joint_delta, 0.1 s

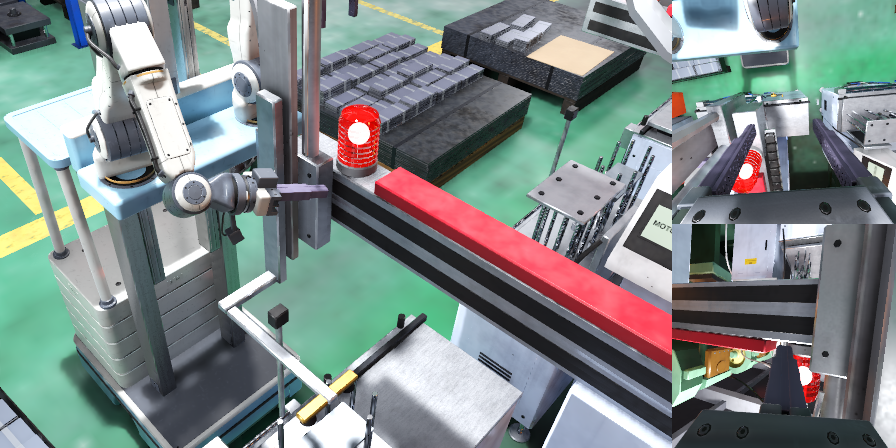R joints 13 25 116 84 75 -139, 727 -46 1354, 30 92 -27, -95 31 0, 0. L joints 4 -10 81 0 109 -4, 519 201 1553, 0 0 -100, 0 100 0, 80. Torso joints 936. Camera 1343 -661 2006, -52 56 -64, 71 70 3

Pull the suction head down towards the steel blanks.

R563473436352570573540
